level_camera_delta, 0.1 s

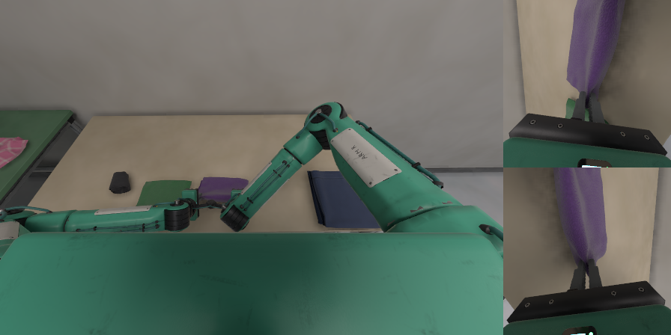R -50 679 282, 0 78 63, 0 -63 78, 7. L -226 679 282, 1 78 63, 0 63 -78, 8. Base. Head 0 57. Camera 1548, 0 84 54, 100 0 0

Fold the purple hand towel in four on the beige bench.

R500517481506500500498 L500516481505500500497 B500500500 E500500
